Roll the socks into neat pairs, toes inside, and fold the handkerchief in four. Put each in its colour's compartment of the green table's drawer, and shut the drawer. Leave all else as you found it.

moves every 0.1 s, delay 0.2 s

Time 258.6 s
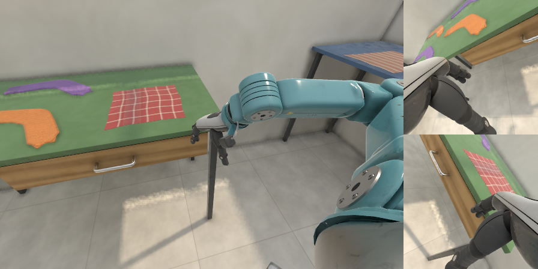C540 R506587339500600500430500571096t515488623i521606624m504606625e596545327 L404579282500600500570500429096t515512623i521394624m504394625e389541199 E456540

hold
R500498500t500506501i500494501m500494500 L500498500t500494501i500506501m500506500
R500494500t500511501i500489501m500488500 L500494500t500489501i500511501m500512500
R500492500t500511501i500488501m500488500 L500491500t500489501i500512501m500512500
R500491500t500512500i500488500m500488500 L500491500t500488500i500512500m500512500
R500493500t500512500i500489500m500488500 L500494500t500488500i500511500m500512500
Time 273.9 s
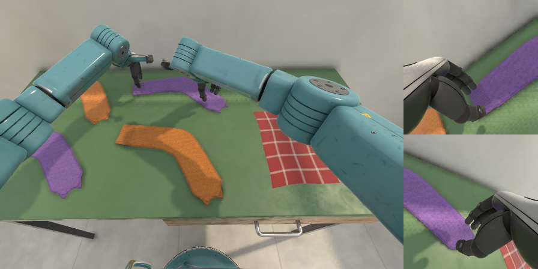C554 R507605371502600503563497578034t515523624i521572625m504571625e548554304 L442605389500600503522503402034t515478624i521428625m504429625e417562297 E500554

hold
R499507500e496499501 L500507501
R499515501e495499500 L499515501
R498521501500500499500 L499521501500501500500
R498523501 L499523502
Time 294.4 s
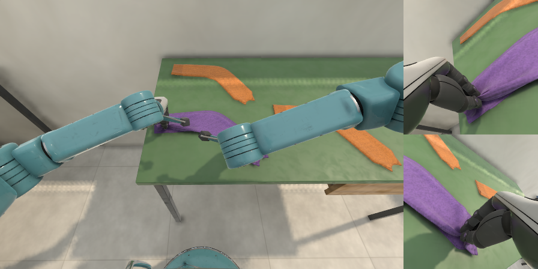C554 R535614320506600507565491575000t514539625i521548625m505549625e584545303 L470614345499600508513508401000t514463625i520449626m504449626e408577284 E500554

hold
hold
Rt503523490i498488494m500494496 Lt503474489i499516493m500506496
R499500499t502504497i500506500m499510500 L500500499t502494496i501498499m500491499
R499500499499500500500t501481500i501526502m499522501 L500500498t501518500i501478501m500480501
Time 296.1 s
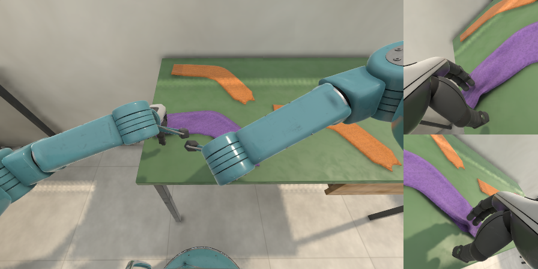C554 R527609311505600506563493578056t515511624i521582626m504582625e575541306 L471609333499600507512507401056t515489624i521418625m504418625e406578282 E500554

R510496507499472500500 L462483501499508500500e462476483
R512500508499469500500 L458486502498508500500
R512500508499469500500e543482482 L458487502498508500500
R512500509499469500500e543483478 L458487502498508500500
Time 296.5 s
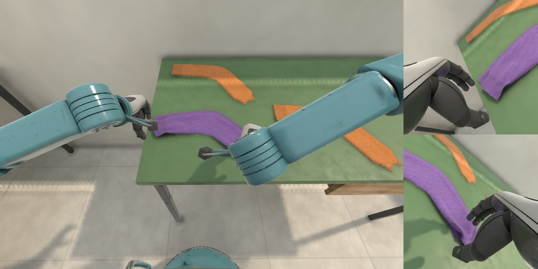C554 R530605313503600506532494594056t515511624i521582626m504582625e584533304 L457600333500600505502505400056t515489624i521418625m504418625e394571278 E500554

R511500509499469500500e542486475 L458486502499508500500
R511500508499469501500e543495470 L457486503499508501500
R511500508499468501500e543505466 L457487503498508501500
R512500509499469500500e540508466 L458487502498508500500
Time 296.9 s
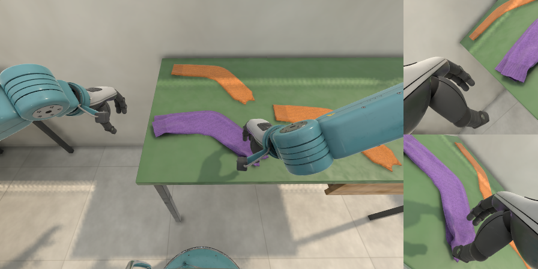C554 R535605317501600505488495599056t515511624i521582626m504582625e602527295 L439594333500600503491503400056t515489624i521418625m504418625e379560266 E500554

R512501509499470500500e529507471 L460488502499507500500
R509501508499473500500e519504479 L465489502499506500500
R507500506499479500500e512503486 L472491501499505500500
R504500503500488500500 L484495501499503500500
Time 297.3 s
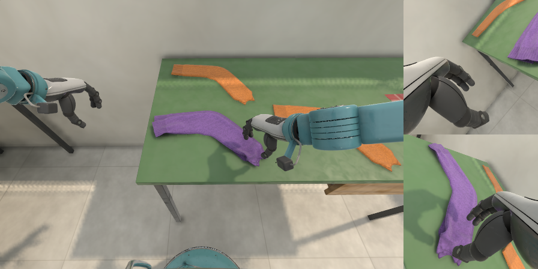C554 R540606321499600503446497584056t515511624i521582626m504582625e618529282 L422589334500600501480501402056t515489624i521418625m504418625e371550255 E500554

R501500501500495500500
L499500501
hold
R500501500t500504500i500497500m500497500
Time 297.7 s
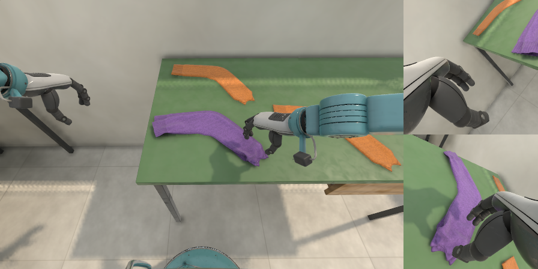C554 R541606322498600502434497575056t515511624i521582626m504582625e621529278 L416587334500600500476500403056t515489624i521418625m504418625e369547251 E500554

R500507500t500506500i500495500m500495500
R500514499i500495500m500495500
R500519497t500505500i500495500m500495500
R499521497t500504500i500495500m500495500
R499520497t500504500i500494500m500495500
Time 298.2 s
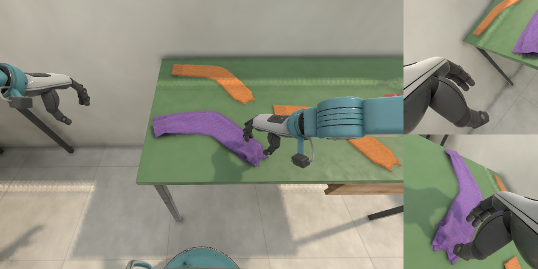C554 R541609322499600502434498575047t515516624i521578626m504578625e621531279 L416587334500600500476500403056t515489624i521418625m504418625e369547251 E500554

R499517498t500504500i500494500m500495500
R500510499t500504500i500494500m500495500
Rt500504500i500494500m500495500
Rt499504500i500494500m500495500 L500500500
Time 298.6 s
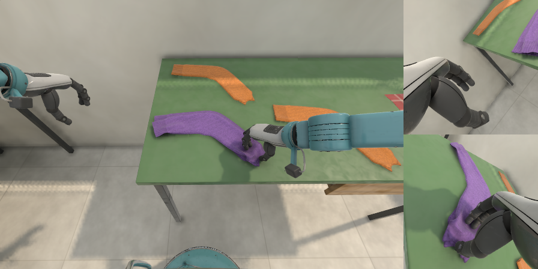C554 R541616320499600502434497575036t516520624i521572626m504572625e620537280 L416587334500600500476500403056t515489624i521418625m504418625e369547251 E500554

Rt499504500i500494500m500495500
Rt500505500i500493500m500495500
Rt500505500i500493499m500495500
Rt500505500i500493499m500495500
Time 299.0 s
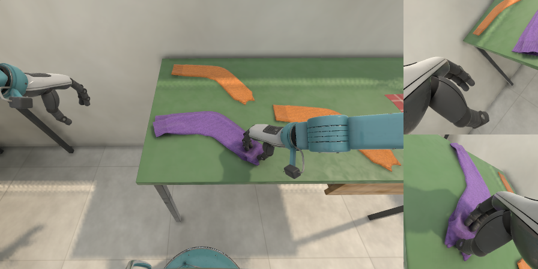C554 R541617321498600503434496575027t515525625i521566626m504566625e620537280 L416588334500600500476500403056t515489624i521418625m504418625e369547251 E500554

Rt500505500i500493499m500495500
Rt500505500i500495500m500496500
Rt500505500i500495500m500496500
Rt500506500i500495500m500496501
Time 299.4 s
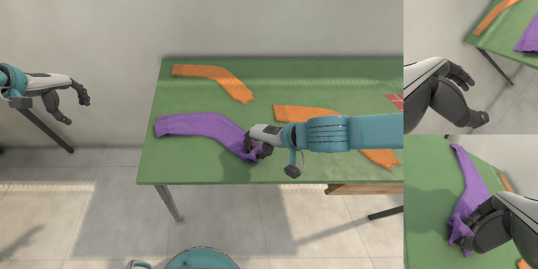C554 R541617321498600503434496575015t515530625i521560625m504560625e620537280 L416587334500600500476500403056t515489624i521418625m504418625e369547251 E500554

Rt500506500i500494500m500496501
Rt500506499i500494499m500495500
Rt500507500i500493499m500494500
Rt500506499i500498499m500499499
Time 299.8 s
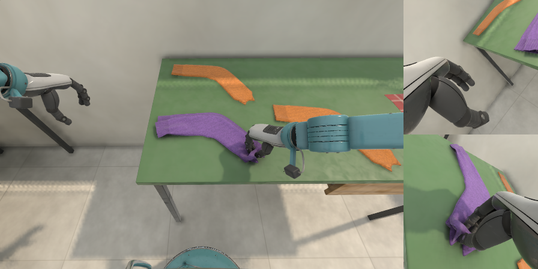C554 R541616321498600503434496575006t515535625i521555626m504556626e620537280 L416587334500600500476500403056t515489624i521418625m504418625e369547251 E500554

Rt501514496i499491497m501496498
Rt502525490i498484493m501491496
R501504499t503532486i498480491m501488495
R498496503496500497500
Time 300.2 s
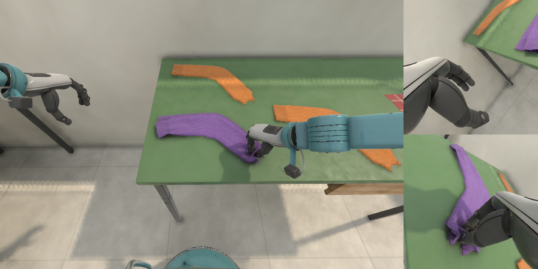C554 R541616321498600503434497575003t515535626i521552626m504554625e620537280 L416587334500600500476500403056t515489624i521418625m504418625e369547251 E500554

R495487508492501494500
R490479515489501490500e473470526
R485476519487500488500e464468530
R481481524485499487500e455473532
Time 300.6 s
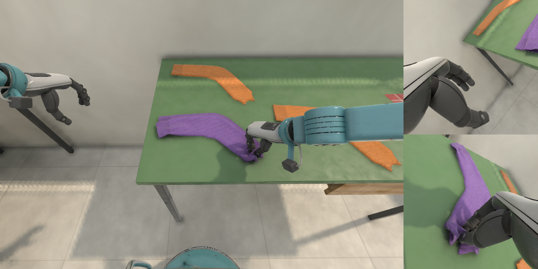C554 R540614322502600497434503575001t515535626i521551626m505552625e617533283 L416587334500600500476500403056t515489624i521418625m504418625e369547251 E500554

R479490527484500486500
R478502527484500486500
R479513524484500487500
R483518519486500488500
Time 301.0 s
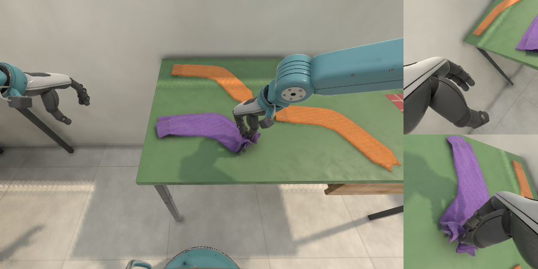C554 R533607331521595477437531571001t515535626i521551626m505551625e598523296 L416587334500600500476500403056t515489624i521418625m504418625e369547251 E500554

R488518514489501490500
R494512507494501495500
hold
hold
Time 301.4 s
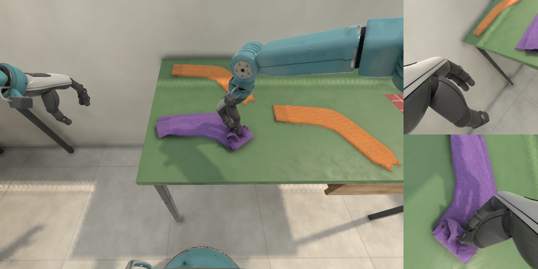C554 R527612338537583458445556562001t515535626i521551626m505551625e577530305 L416587334500600500476500403056t515489624i521418625m504418625e369547251 E500554

R501500501
hold
hold
hold
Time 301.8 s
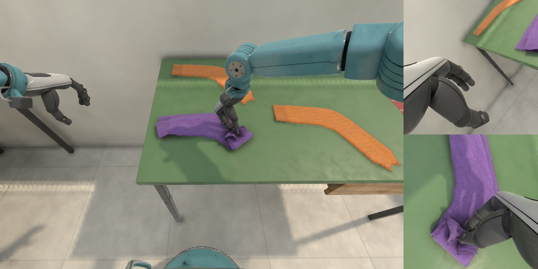C554 R526613339537582457446557562001t515535626i521551626m505551625e575531306 L416587334500600500476500403056t515489624i521418625m504418625e369547251 E500554

R500499500
R500498500t502522491i499490495m500499498
R500498500t500500498i500510501m499514501
Rt500482499i500525500m499523501
R500499500t500477499i500524500m500520500
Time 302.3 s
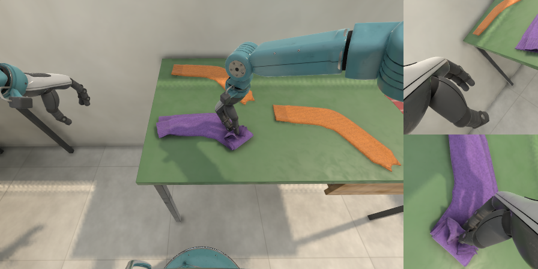C554 R526613339537582457446557562002t515536625i521552626m505552625e575531306 L416587334500600500476500403056t515489624i521418625m504418625e369547251 E500554

Rt500479500i500521499m500517500
R500499500t500491500i500509499
R500499500i500506499m500507500
R499495501
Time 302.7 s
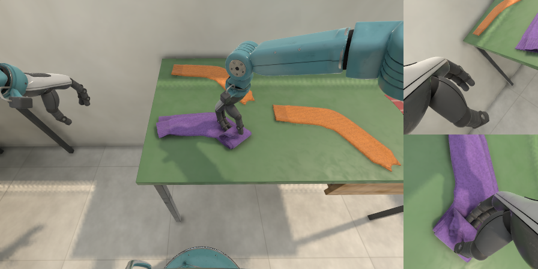C554 R526612339537582457446557562045t515515624i521576626m504576625e575531306 L416587334500600500476500403056t515489624i521418625m504418625e369547251 E500554

R499491501i500504500
R499486501502500501500i500502500
R500484500505500504500i500499500m500499500
R504486496510500508500e527483491
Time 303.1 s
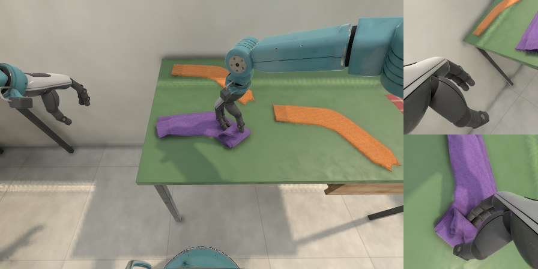C554 R526610339537582457446557562052t515514625i521581625m504581625e575530306 L416588334500600500476500403056t515489624i521418625m504418625e369547251 E500554

R508490493515501512500i500498500m500498500e539483486
R510495490519501516500e548487480
R510497488521501518500e551496476
R510498486522501519500
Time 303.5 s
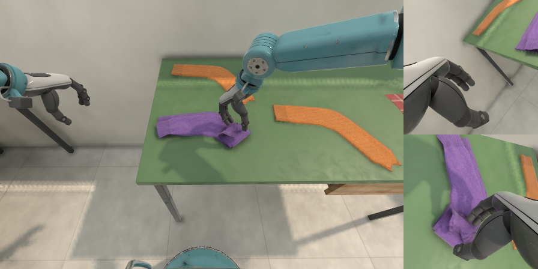C554 R527605338525593472440537571050t515514625i521579625m504579625e586523302 L416587334500600500476500403056t515489624i521418625m504418625e369546251 E500554

R509499485521501519500
R508500488518501516500
R507500492514501513500
R504500496509500507500
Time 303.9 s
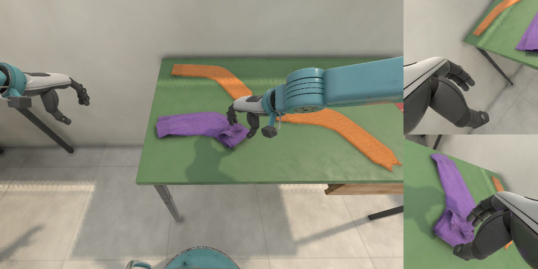C554 R531604333498600502436497577050t515514625i521579625m504579625e607526291 L416587334500600500476500403056t515489624i521418625m504418625e369546251 E500554

hold
hold
hold
hold
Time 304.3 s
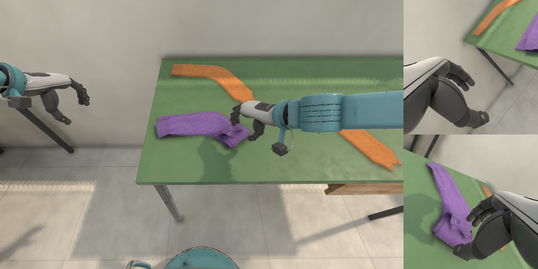C554 R532604332489599513437483576050t515514625i521579625m504579625e616534284 L416587334500600500476500403056t515489624i521418625m504418625e369546251 E500554

hold
hold
R501500500
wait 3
R500507501t500505499i500495500m500495500
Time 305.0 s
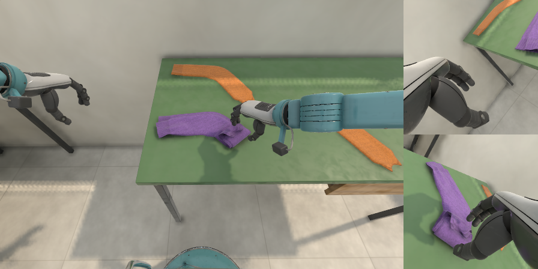C554 R532604332490599513437483576050t515514625i521579625m504579625e616534284 L416587334500600500476500403056t515489624i521418625m504418625e369546251 E500554

R500515502500499500500
R500521503500498500500t500505500m500495500
R500522503500498500500t500504500i500496500m500495500
R499521502t500503500i500496500m500495500
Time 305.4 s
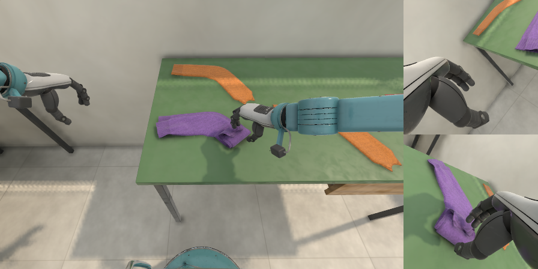C554 R532608333490599513437483576042t515518624i521575625m504575625e616536284 L416587334500600500476500403056t515489624i521418625m504418625e369546251 E500554

R499518502500499500500t500504500i500496500m500495500
R499511502501499501500i500496500m500495500
Rt500504500i500496500m500496500
R501504501501500502500t500504500i500497500m500497501
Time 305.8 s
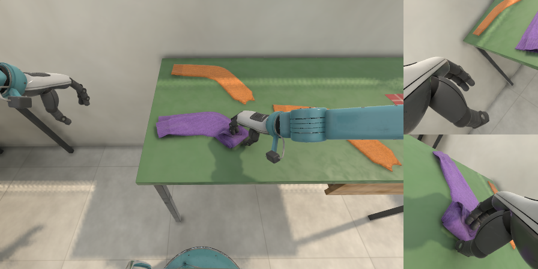C554 R531616334489599513435483574032t516522624i521570625m504568625e614542285 L416587334500600500476500403056t515489624i521418625m504418625e369546251 E500554

R500505501502500502500t500504500i500496500m500496501
R500505500502500502500t499504500
R500505500503500503500t500504500i500497500m500496500
R500505501503501503500t500504500i500496500m500496500
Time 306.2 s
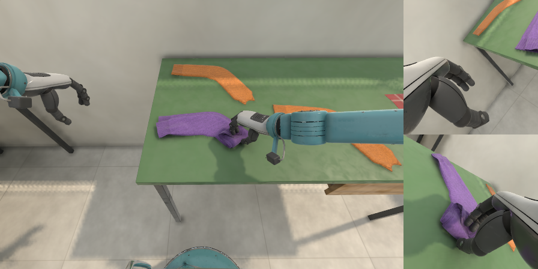C554 R531615335486598517435478573024t516526624i521566625m504564625e615544284 L416587334500600500476500403056t515489624i521418625m504418625e369547251 E500554

R500505501504501504500t500504500m500496500
R500505501505500505500t500504500i500496500m500496500
R501505500505500505500t500504500i500496500m500496500
R501505500503500503500t500504500i500496500m500496500
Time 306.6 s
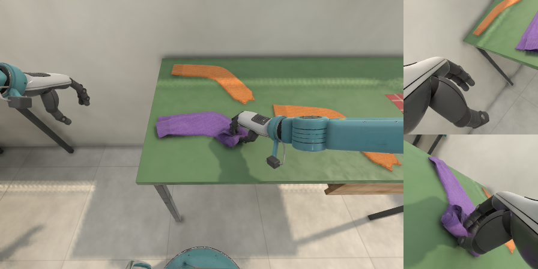C554 R530615335481596522437470572016t515530624i521562625m504560625e617548282 L416587334500600500476500403056t515489624i521418625m504418625e369547251 E500554

Rt500504500i500495500m500495500
R500505501t500504500i500495500m500499500
R500505501500501500500t500505500i500495500m500501500
R501505500t500505500i500494500
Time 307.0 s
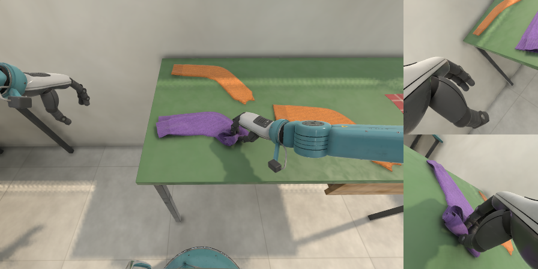C554 R530615336477594526438465570010t516534625i521559626m504558626e619552279 L416587334500600500476500403056t515489624i521418625m504418625e369547251 E500554

R502505499t500506500i500493500
R508504496t500506500i500491499e504497495
R515503492t499507499i500496498e510495489
R523502489t499508499e515494482
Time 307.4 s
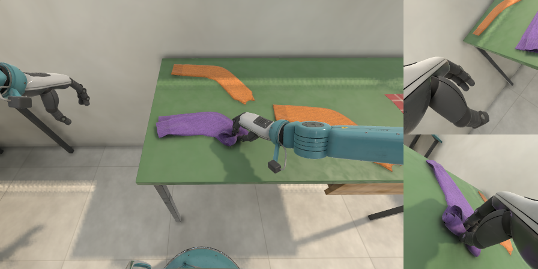C554 R531616335477593527438464570006t516537625i521556627m504560625e619553278 L416587334500600500476500403056t515489624i521418625m504418625e369547251 E500554

R526501486499500500500t500506499i500495499m500498499e517492478
R525497487498499499500t501514495i499488496m500494498e515486481
R519493490496497497500t502523490i498481492m500491496e510479490
R507487498492494493500t503529486i497477490m501490496e499469509
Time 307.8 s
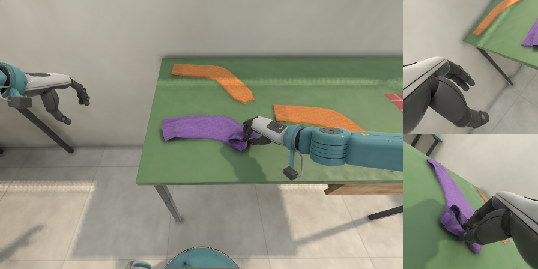C554 R539615331477594526438465570003t515539626i521554627m504561626e624550272 L416587334500600500476500403056t515489624i521418625m504418625e369547251 E500554

R494482505489491489500
R482480510487489487500t504526488
R477482514487489485500m500497499
R479487514489491486500e435430542 Le500500499
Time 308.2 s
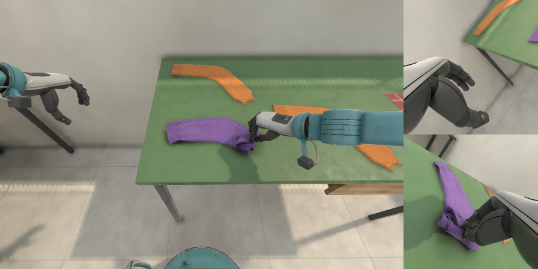C554 R541610330486598513428481566000t513543624i523552626m505553623e624537275 L416587334500600500476500403056t515489624i521418625m504418625e369546251 E500554

R484492513492494489500e441449528
R485495512494495491500e455474519
R483497512494494491500
R477500513492492488500i496479490m500496498e477517519
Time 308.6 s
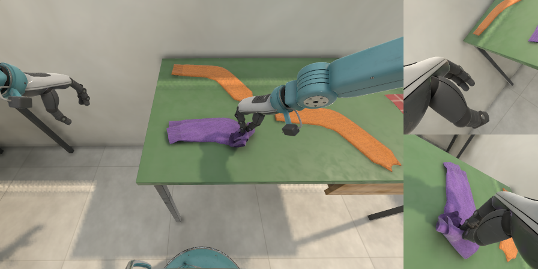C554 R534605335503600499419503558000t513543624i523551626m504554623e600511292 L416587334500600500476500403056t515489624i521418625m504418625e369547251 E500554

R472506515490489484500e468531524
R471511516489488482500e456533525
R473515514490488482500e447529521
R479516510493490484500e451527515
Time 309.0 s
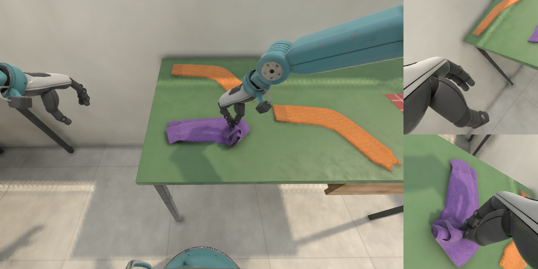C554 R524606341524596488415527545000t512544624i522551626m504554623e587516300 L416587334500600500476500403056t515489624i521418625m504418625e369547251 E500554

R485514508495492487500e461525509
R493509505497495492500e477517504
hold
hold
